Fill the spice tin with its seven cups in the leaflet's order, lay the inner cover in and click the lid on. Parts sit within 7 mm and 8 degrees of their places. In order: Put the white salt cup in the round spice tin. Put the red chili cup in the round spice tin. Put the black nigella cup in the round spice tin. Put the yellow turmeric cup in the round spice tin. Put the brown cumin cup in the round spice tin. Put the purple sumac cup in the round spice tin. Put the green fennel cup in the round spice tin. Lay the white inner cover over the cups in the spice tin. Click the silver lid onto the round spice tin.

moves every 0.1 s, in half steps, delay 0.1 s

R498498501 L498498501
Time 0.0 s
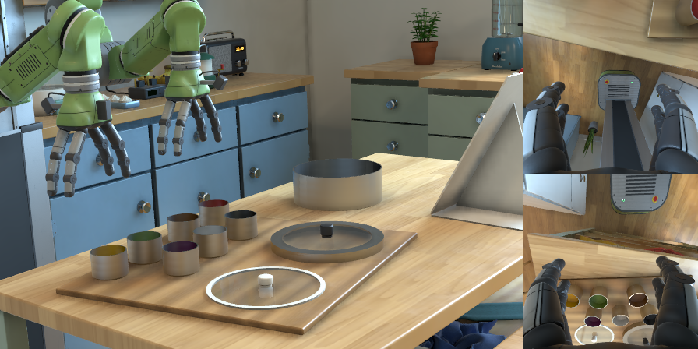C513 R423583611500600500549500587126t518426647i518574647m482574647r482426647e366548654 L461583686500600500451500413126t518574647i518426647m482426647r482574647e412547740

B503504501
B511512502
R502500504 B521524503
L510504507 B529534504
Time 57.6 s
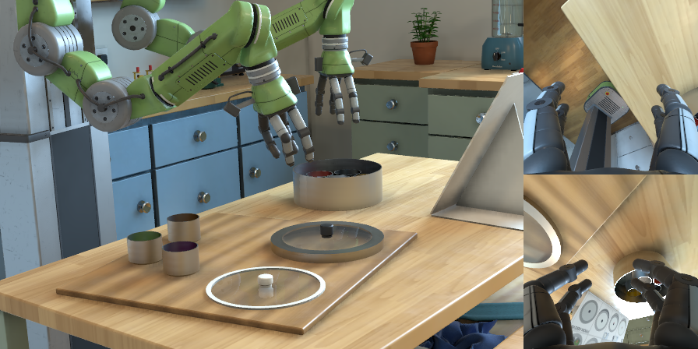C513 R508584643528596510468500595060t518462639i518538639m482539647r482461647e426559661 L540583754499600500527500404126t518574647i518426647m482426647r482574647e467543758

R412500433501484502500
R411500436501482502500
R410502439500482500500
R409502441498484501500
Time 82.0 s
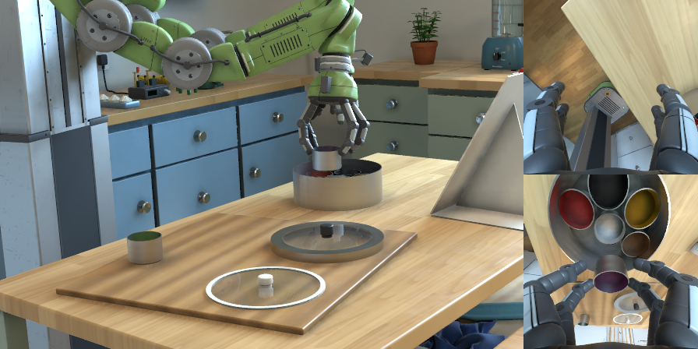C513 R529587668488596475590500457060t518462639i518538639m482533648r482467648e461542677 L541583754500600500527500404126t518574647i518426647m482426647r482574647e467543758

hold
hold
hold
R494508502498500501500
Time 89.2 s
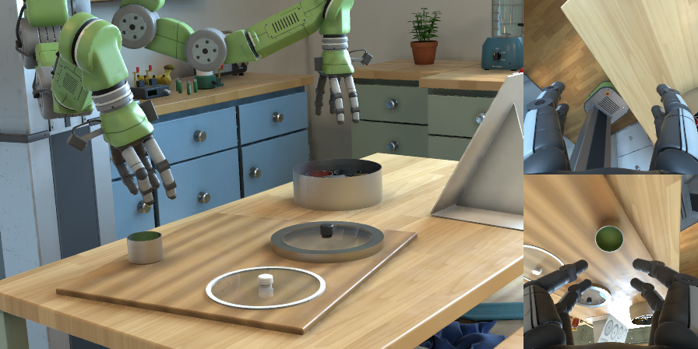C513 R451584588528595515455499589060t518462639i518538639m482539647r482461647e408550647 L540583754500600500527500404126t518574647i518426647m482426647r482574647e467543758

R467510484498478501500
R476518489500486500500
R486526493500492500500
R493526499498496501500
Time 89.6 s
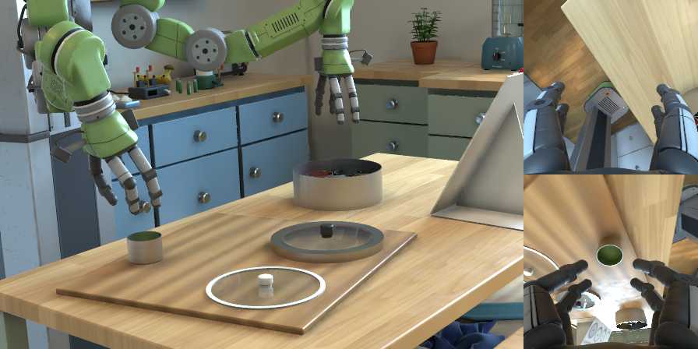C513 R445588584526595518443500582060t518462639i518538639m482539647r482461647e407547644 L540583754500600500527500404126t518574647i518426647m482426647r482574647e467543758

R496518502
R499510503
hold
hold
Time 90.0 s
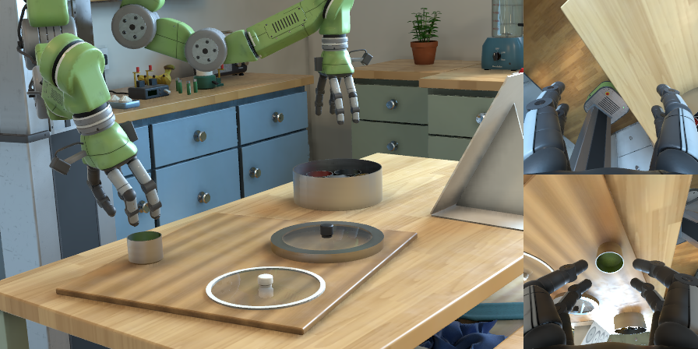C513 R444591584525595518442500581060t518462639i518538639m482539647r482461647e406549644 L540583754500600500527500404126t518574647i518426647m482426647r482574647e467543758

hold
hold
R499500503
R502500504
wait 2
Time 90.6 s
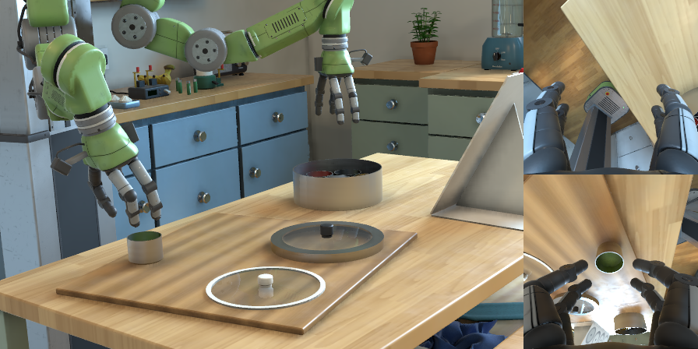C513 R445592584525595518442500581060t518462639i518538639m482539647r482461647e406550645 L540583754500600500527500404126t518574647i518426647m482426647r482574647e467543758

hold
R500514500
R500532500
R500540500
R498540501
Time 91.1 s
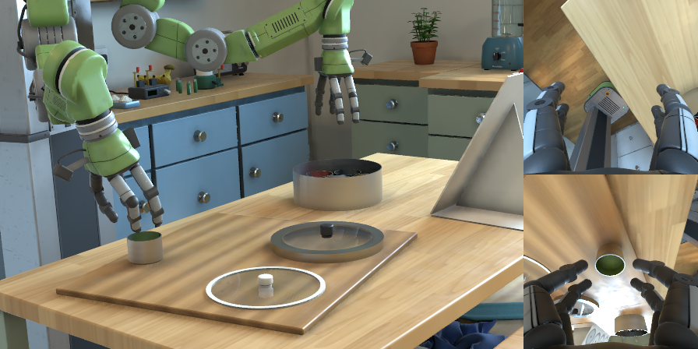C513 R445595584525595518442500581060t518462639i518538639m482539647r482461647e407551645 L540583754500600500527500404126t518574647i518426647m482426647r482574647e467543758

R498532501
R499522503
R499512503
hold
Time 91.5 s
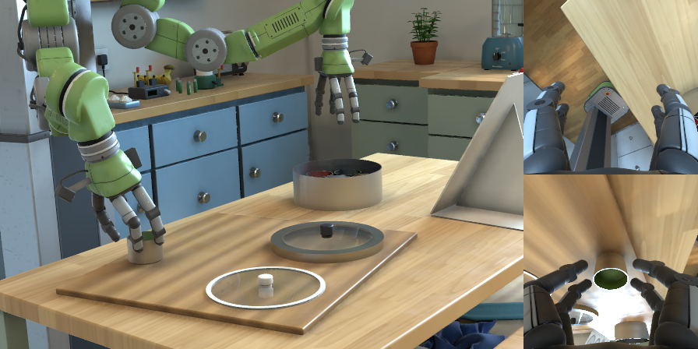C513 R445602584525595518442500581060t518462639i518538639m482539647r482461647e406555645 L540583754500600500527500404126t518574647i518426647m482426647r482574647e467543758

R498500501
hold
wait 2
Rm500490500r500509500
hold
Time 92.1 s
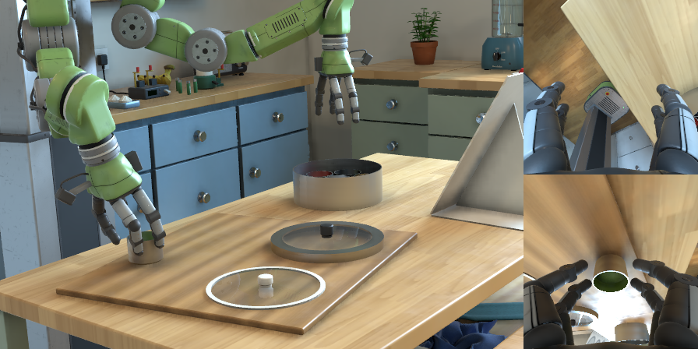C513 R445603584525595518442500581060t518462639i518538639m482539647r482461647e406555645 L540583754500600500527500404126t518574647i518426647m482426647r482574647e467543758

Rm500490500r500509500
Rm500490499r500509500
Rm500489499r500510499
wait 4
R498482501
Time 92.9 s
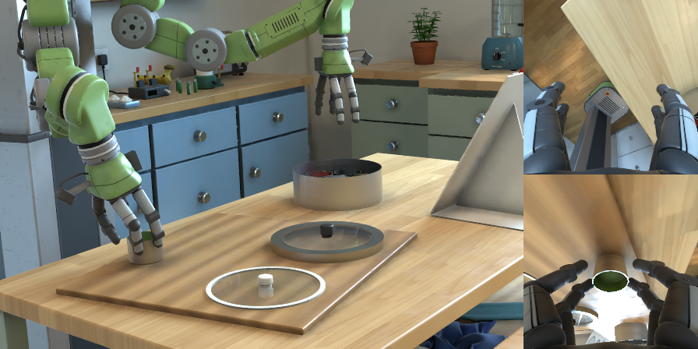C513 R445603584525595518442500581060t518462639i518538639m482532648r482466648e406555645 L540583754500600500527500404126t518574647i518426647m482426647r482574647e467543758

R498462501
R499442503
R499430503
R498438501
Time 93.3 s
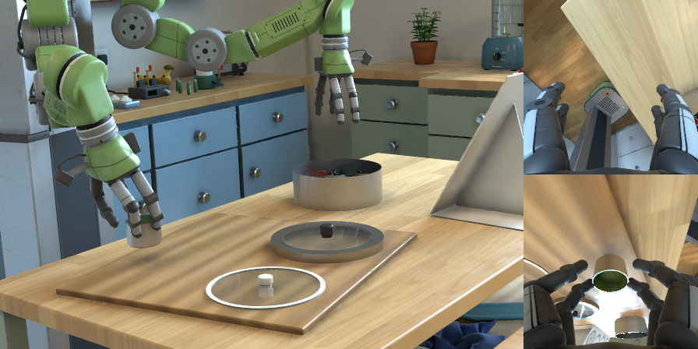C513 R445596584525595518442500581060t518462639i518538639m482532648r482466648e406552645 L540583754500600500527501404126t518574647i518426647m482426647r482574647e467543758

R499456503
R501476502e501474497 Le502502499
hold
hold
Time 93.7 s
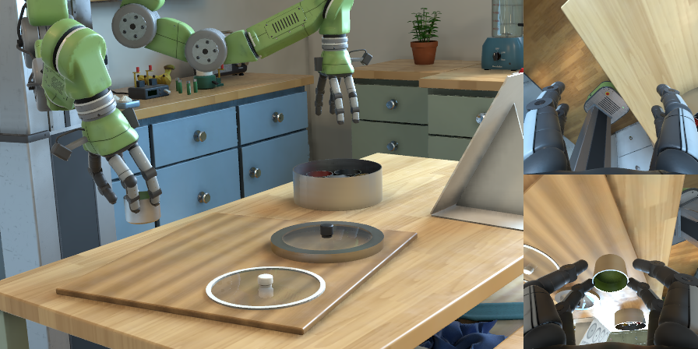C513 R445586584525595518442500581060t518462639i518538639m482532648r482466648e407546644 L540583754500600500527501404126t518574647i518426647m482426647r482574647e467543758

hold
R504498509500492500500
R512498519500486500500
R522496532500478500500
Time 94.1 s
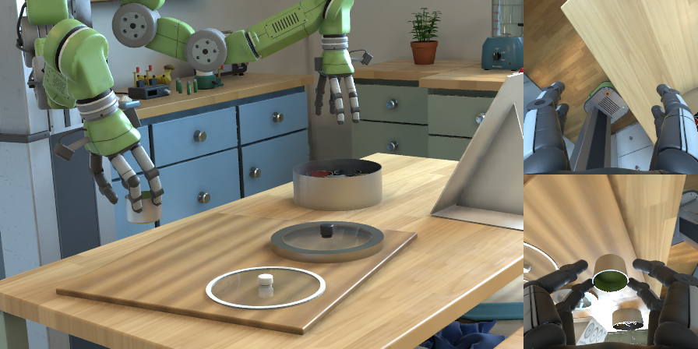C513 R446586585524595519439500579060t518462639i518538639m482532648r482466648e407545644 L540583754500600500527500404126t518574647i518426647m482426647r482574647e467543758

R530496539500470500500
R537496545500464500500
R540496546500462500500
R539496549500462500500
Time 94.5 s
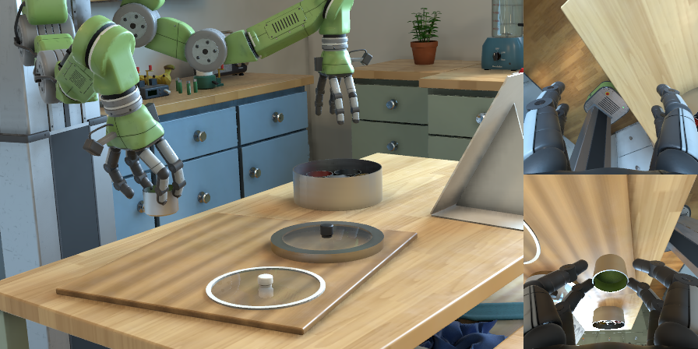C513 R453586594519595524422500563060t518462639i518538639m482532648r482466648e409543647 L540583754500600500527500404126t518574647i518426647m482426647r482574647e467543758

R539496549500462500500
R538496547500462500500
R538496547500464500500
R538494547501464497500
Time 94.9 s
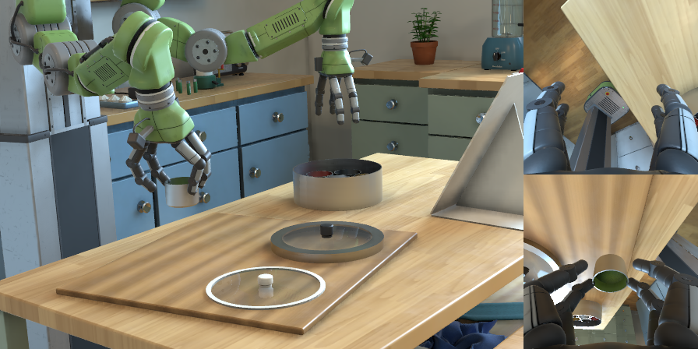C513 R462585604511596528407499538060t518462639i518538639m482532648r482466648e412540649 L540583754500600500527500404126t518574647i518426647m482426647r482574647e467543758

R539494549501462497500
R539496549500462500500
R540496548500462500500
R538496547499464498500
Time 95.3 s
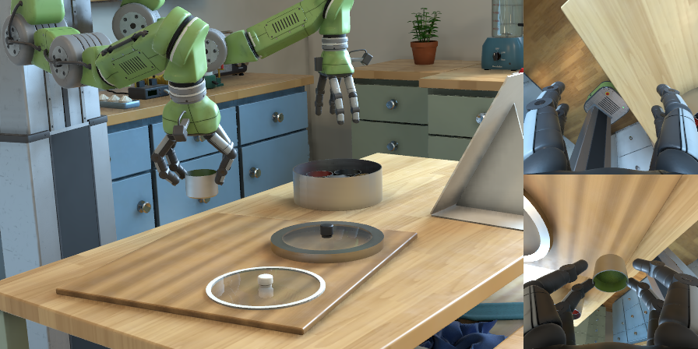C513 R470585615502596530401499510060t518462639i518538639m482532648r482466648e416537652 L540583754500600500527500404126t518574647i518426647m482426647r482574647e467543758

R538496547499464498500
R538496547500462500500
R539494549500462500500
R539496549501464497500
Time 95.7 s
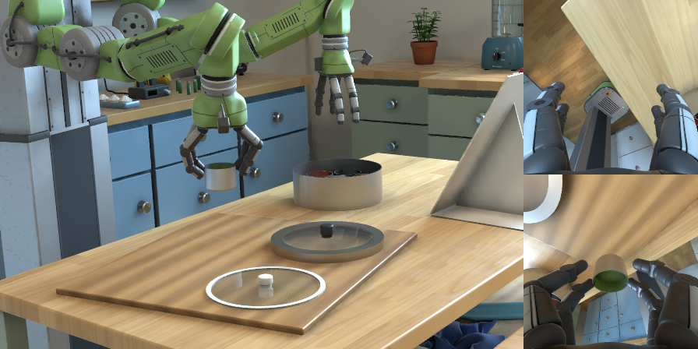C513 R479584625494596528402499481060t518462639i518538639m482532648r482466648e421534653 L540583754500600500527500404126t518574647i518426647m482426647r482574647e467543758

R538496547501464497500
R538496547500462500500
R539494549500462500500
R539494549499464498500
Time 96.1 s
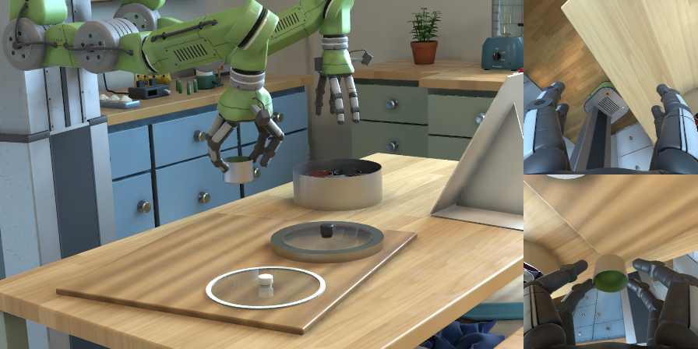C513 R488584635486596526411499454060t518462639i518538639m482532648r482466648e428531655 L540583754500600500527500404126t518574647i518426647m482426647r482574647e467543758

R536496548501464497500
R536496548501462497500
R538496547499462498500
R539496549499464498500
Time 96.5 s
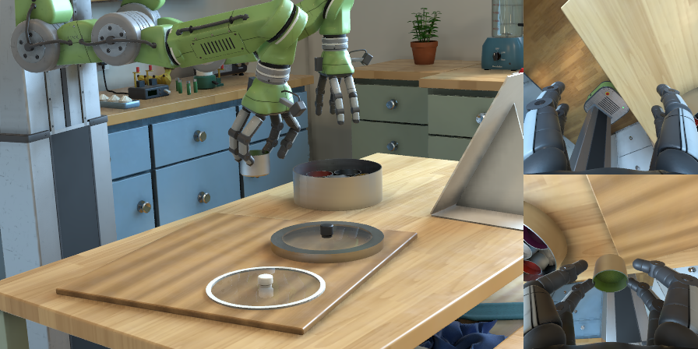C513 R495583644481596521425500434060t518462639i518538639m482532648r482466648e435528658 L540583754500600500527500404126t518574647i518426647m482426647r482574647e467543758

R537494549501464497500
R536494548501462497500
R538496547499462498500
R538496547499464498500
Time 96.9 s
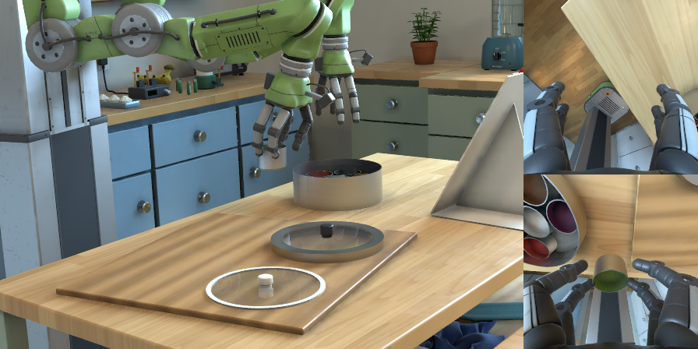C513 R505583656475596514450500413060t518462639i518538639m482532648r482466648e443525662 L541583754500600500527500404126t518574647i518426647m482426647r482574647e467543758

R536494548501464497500e541496524
R536494548501464497500e541498524
R536496548501464497500e542494526
R534494542499466498500e537488525 Le504498500
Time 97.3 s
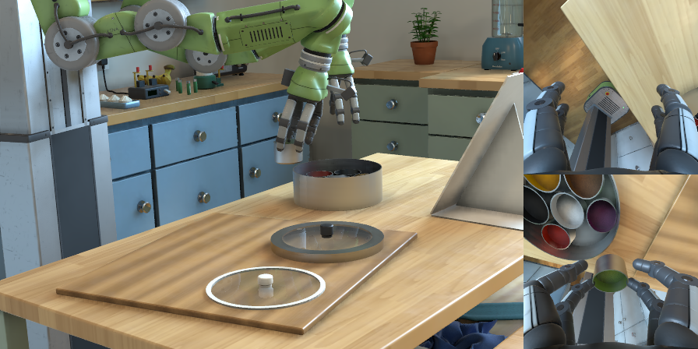C513 R514582666473596507476500403060t518462639i518538639m482532648r482466648e452523667 L541583754500600500527500404126t518574647i518426647m482426647r482574647e467543758

R528496540499468498500
R526498535501472497500
R521502528502478499500
R516508521501482497500
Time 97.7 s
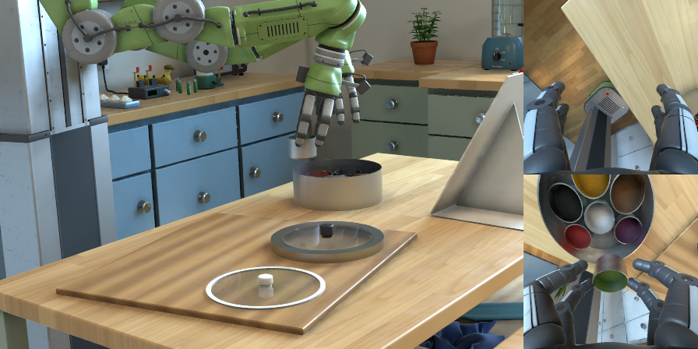C513 R521582674472596500499500400060t518462639i518538639m482532648r482466648e460520673 L541583755500600500527500404126t518574647i518426647m482426647r482574647e467543758

R509514516501488497500
R503516507499494498500
R499514503
R496510500502500499500
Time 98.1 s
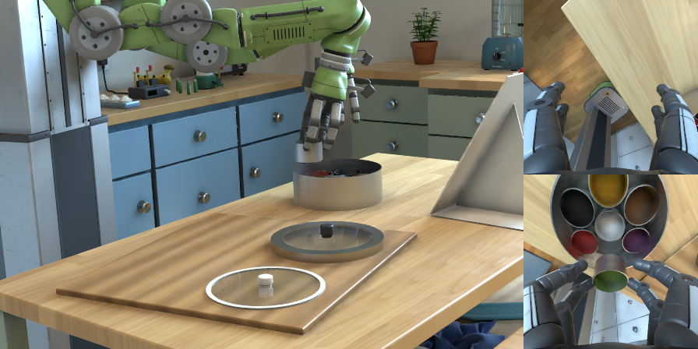C513 R523585677473596498507500400060t518462639i518538639m482532648r482466648e463520675 L541583754500600500527500404126t518574647i518426647m482426647r482574647e467543758

hold
R497500499
hold
R497498499
hold
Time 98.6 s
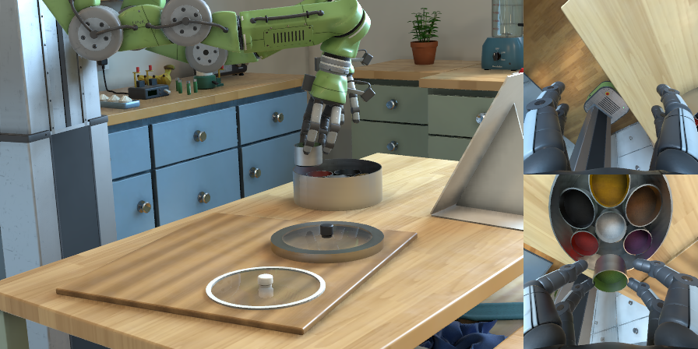C513 R523586677473596498507500400060t518462639i518538639m482532648r482466648e463522675 L541583754500600500527500404126t518574647i518426647m482426647r482574647e467543758

hold
hold
R495498498
R494498496
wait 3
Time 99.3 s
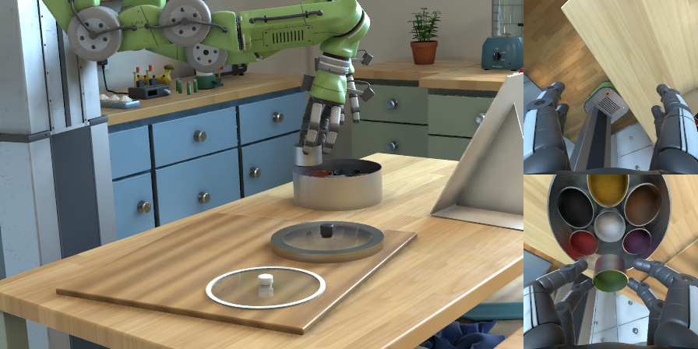C513 R523586677473596498507500400060t518462639i518538639m482532648r482466648e462522675 L541583754500600500527500404126t518574647i518426647m482426647r482574647e467543758

R500508500499500498500
R502518499
R497526499499500498500
R495530498
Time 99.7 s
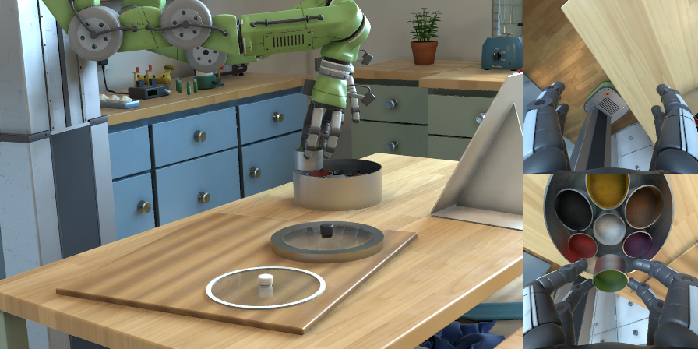C513 R523589677473596498507500400060t518462639i518538639m482532648r482466648e463523675 L541583754500600500527500404126t518574647i518426647m482426647r482574647e467543758

R493532499499500498500
R495530498
R496532500
R497532499
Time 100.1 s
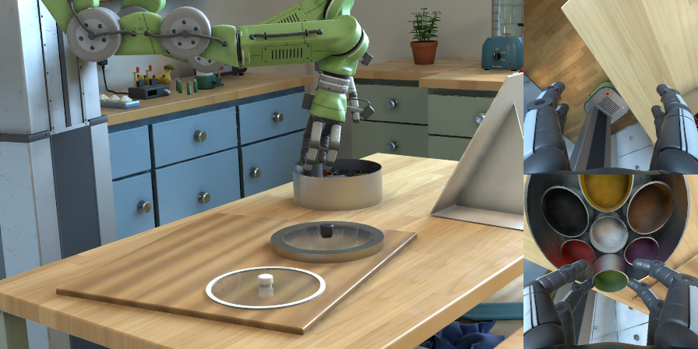C513 R523597677474597497507499400060t518462639i518538639m482532648r482466648e462527675 L540583754500600500527500404126t518574647i518426647m482426647r482574647e467543758

R496530500
R496524500
R496516500
R496506500
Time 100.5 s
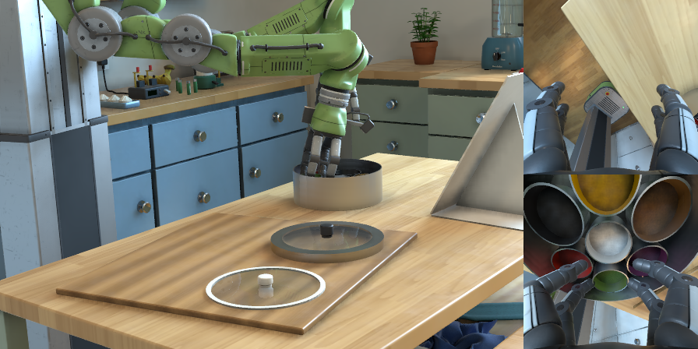C513 R522603677474596497506499400060t518462639i518538639m482532648r482466648e462531675 L541583754500600500527500404126t518574647i518426647m482426647r482574647e467543758

hold
hold
Rm500504500r500495500
Rm500507500r500492500
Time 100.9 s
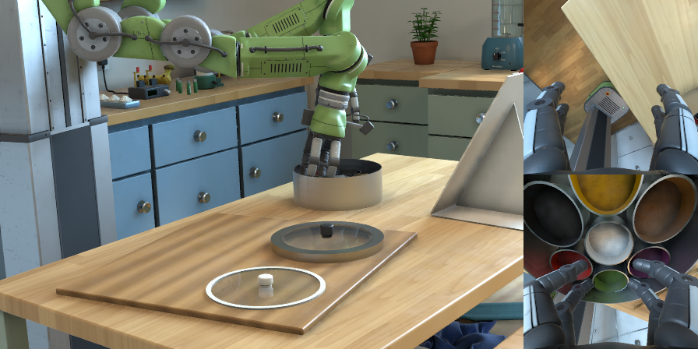C513 R522604677474597498506499400060t518462639i518538639m482532648r482466648e462532675 L540583754500600500527500404126t518574647i518426647m482426647r482574647e467543758

Rm500510500r500490500
Rm500505500r500496500
R497500499m500500499r500502499
Rm500498498r500505498
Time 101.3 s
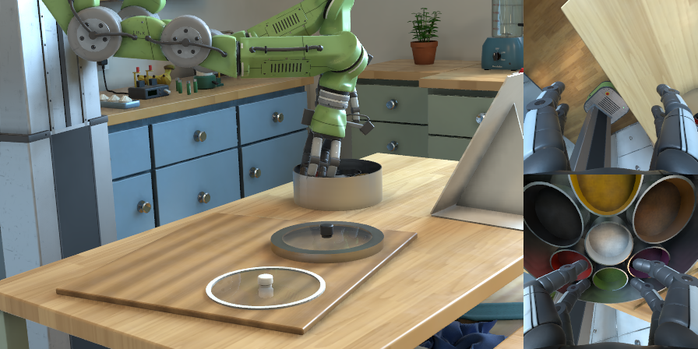C513 R523603677474597497506499400060t518462639i518538639m482539648r482459648e462532675 L541583754500600500527500404126t518574647i518426647m482426647r482574647e467543758

Rm500497498r500505499
Rm500499499r500502500
Rr500499500
Rr500499500
Rm500501500
hold
R497494499
R497478499
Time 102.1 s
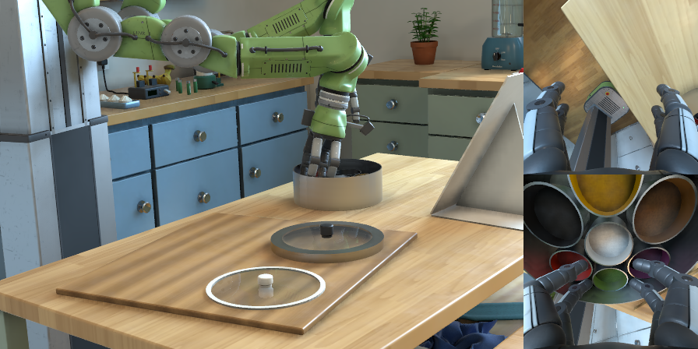C513 R522604677474597498506499400060t518462639i518538639m482537646r482463647e462532675 L541583754500600500527500404126t518574647i518426647m482426647r482574647e467543758

R497458497502500499500
R494432492502502499500e495482493
R490418478500504500500e491478489
R485432445500512496500e482480473 Le502500499
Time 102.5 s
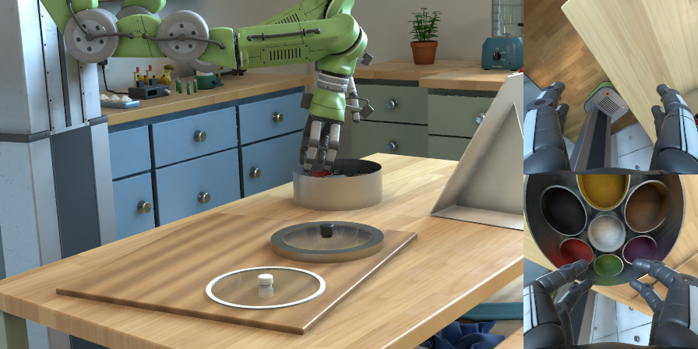C513 R522595676475597498506500400060t518462639i518538639m482537646r482463647e461529674 L541583754499600500527500404126t518574647i518426647m482426647r482574647e467543758

R479460411500518491500
R475486393500522489500
R475500387500524489500
R475506387498524490500
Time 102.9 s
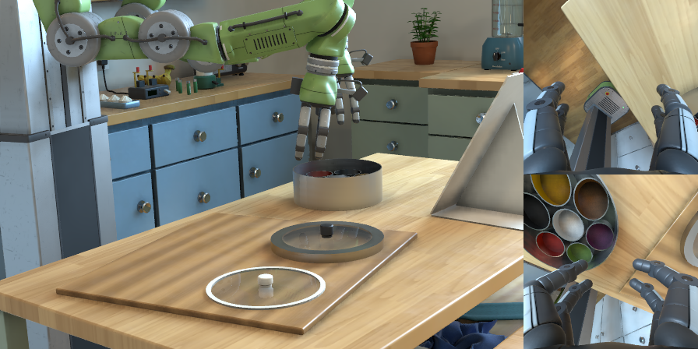C513 R519585657483598502492500400060t518462639i518538639m482537646r482463647e454528666 L540583754500600500527500404126t518574647i518426647m482426647r482574647e467543758

R474506389498522490500
R474504391497522488500
R475504393495524489500
R474506391495524489500
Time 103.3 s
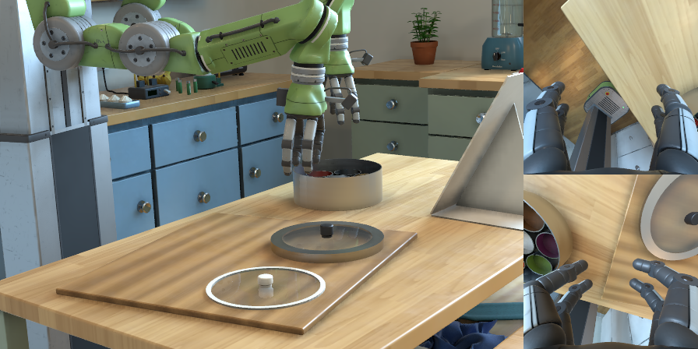C513 R514587633491600503475501403060t518462639i518538639m482537646r482463647e447533656 L541583754500600500527500404126t518574647i518426647m482426647r482574647e467543758

R474504391495522489500
R474504391493522490500
R476504390493524488500
R474506391493524488500
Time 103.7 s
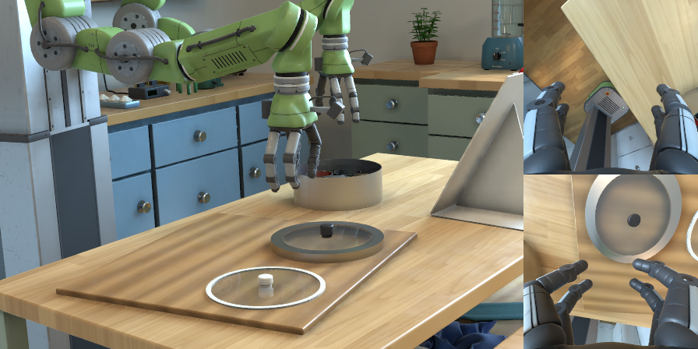C513 R510588612498600501460500408060t518462639i518538639m482537646r482463647e443535647 L540583754500600500527500404126t518574647i518426647m482426647r482574647e467543758

R474506391493522488500
R475504393493522488500
R476504395492524491500
R477504392492524491500
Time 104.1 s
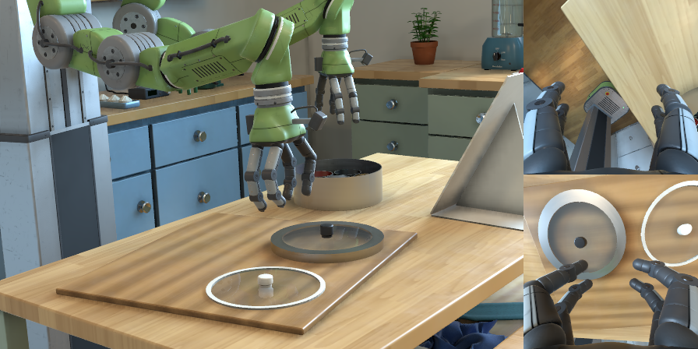C513 R504590585507600496443501418060t518462639i518538639m482537646r482463647e441537638 L540583754500600500527500404126t518574647i518426647m482426647r482574647e467543758

R478504394491522489500
R478504400489520490500
R479502411490520491500
R483502425492518492500
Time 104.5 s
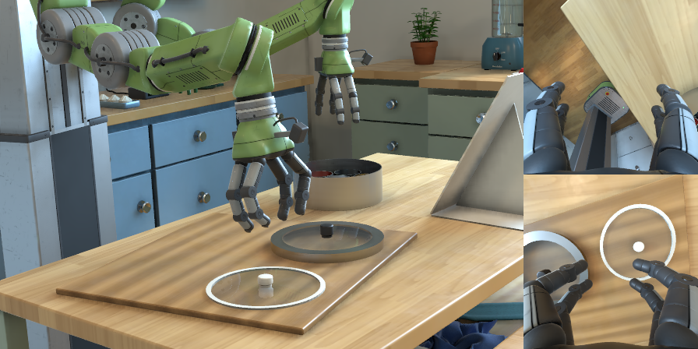C513 R500591562512599488430500429060t518462639i518538639m482537646r482463647e440535627 L540583754500600500527500404126t518574647i518426647m482426647r482574647e467543758

R485502437493514494500
R489504450494510496500
R492506462494508496500
R494508476495506498500
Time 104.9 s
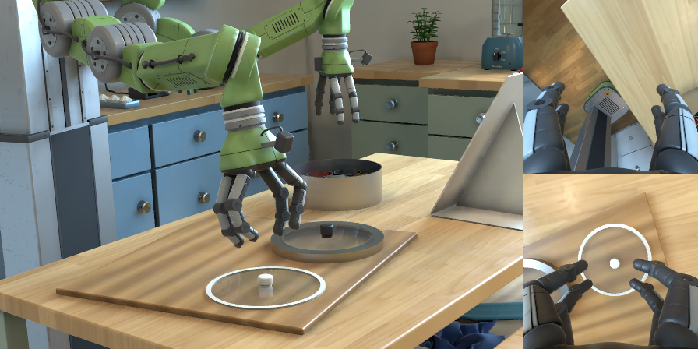C513 R497592548514598483423500436060t518462639i518538639m482537646r482463647e440531620 L540583754500600500527500404126t518574647i518426647m482426647r482574647e467543758

R498508490
R499506498
R499502503
hold
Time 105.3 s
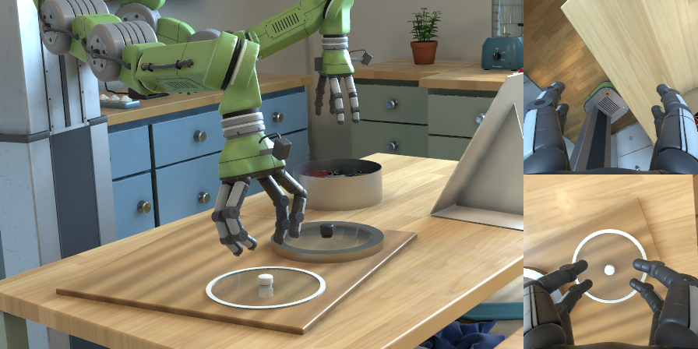C513 R497594545514597481422500438060t518462639i518538639m482537646r482463647e440531618 L540583754500600500527500404126t518574647i518426647m482426647r482574647e467543758

hold
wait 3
R500498504
hold
hold
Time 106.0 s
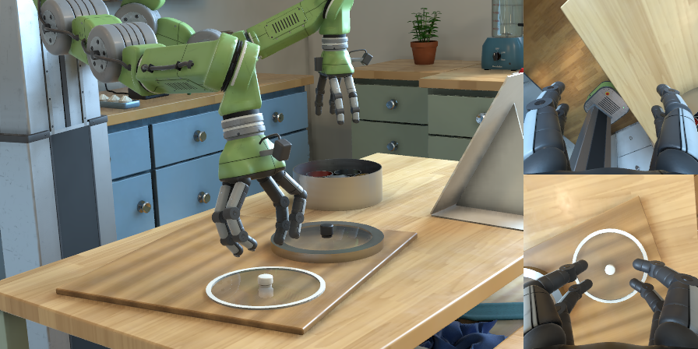C513 R497594546515597481422500438060t518462639i518538639m482537646r482463647e440531618 L540583754500600500527500404126t518574647i518426647m482426647r482574647e467543758

hold
Rm500491500r500510500
hold
Rm500491500r500510500
Rm500493500r500506500
Rr500504500
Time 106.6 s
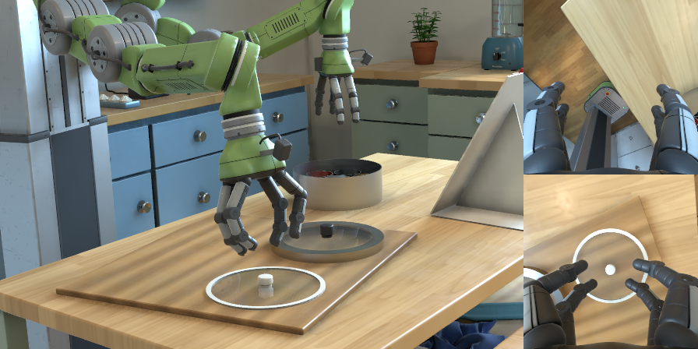C513 R497594546515597481422500438060t518462639i518538639m482529646r482472647e440531618 L540583754500600500527500404126t518574647i518426647m482426647r482574647e467543758

hold
hold
hold
hold
R502506499
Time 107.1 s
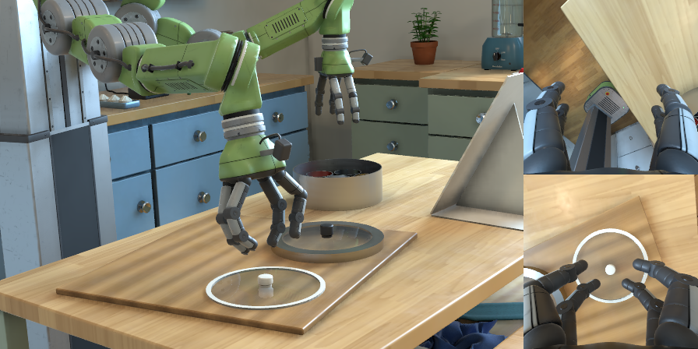C513 R497594546515597481422500438060t518462639i518538639m482525646r482475647e440531618 L540583754500600500527500404126t518574647i518426647m482426647r482574647e467543758

R505514496
R507528495
R507538495
R504534498
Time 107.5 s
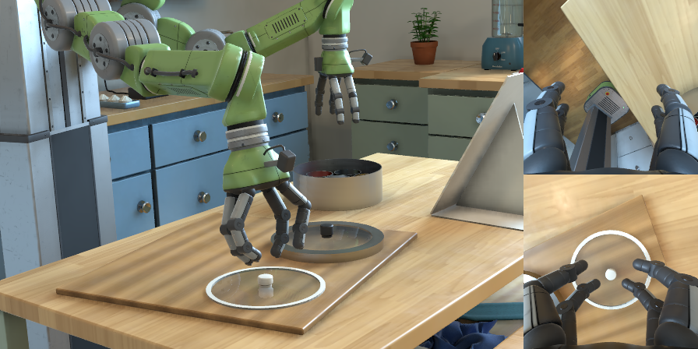C513 R498598545514597481422500438060t518462639i518538639m482525646r482475647e441530617 L540583754500600500527500404126t518574647i518426647m482426647r482574647e467543758

R499526503
R497518503
R497510503
R499504503
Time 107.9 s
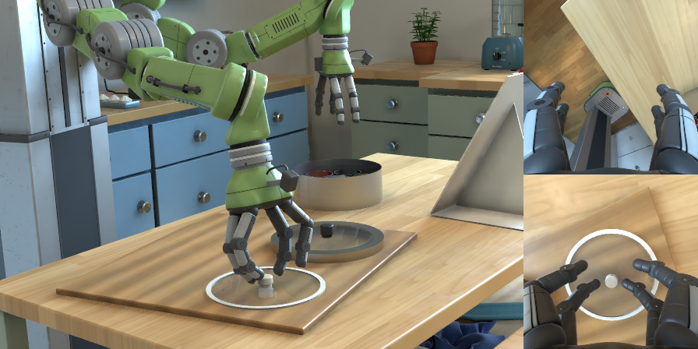C513 R499605544514597481422500438060t518462639i518538639m482525646r482475647e442530616 L540583754500600500527500404126t518574647i518426647m482426647r482574647e467543758

hold
hold
R496498502
hold
hold
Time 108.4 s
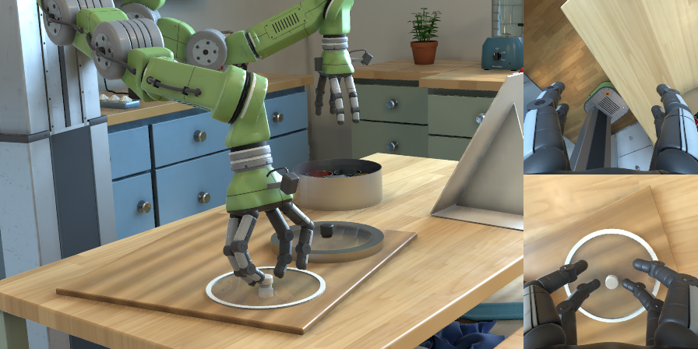C513 R499606544514597481422500438060t518462639i518538639m482525646r482475647e443530615 L540583754500600500527500404126t518574647i518426647m482426647r482574647e467543758

Rm500493501r500508500
R499498503m500494501r500506501
Rm500494501r500507501
Rm500492500r500508500
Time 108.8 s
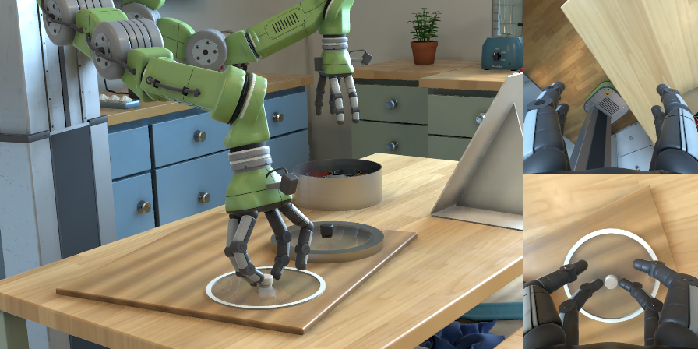C513 R499606544515597481422500438060t518462639i518538639m482520647r482481647e443530615 L540583754500600500527500404126t518574647i518426647m482426647r482574647e467543758

Rm500492499r500509499
Rm500491499r500510498
Rm500490498r500511497
Rr500510497
Rm500490497
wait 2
R497480503
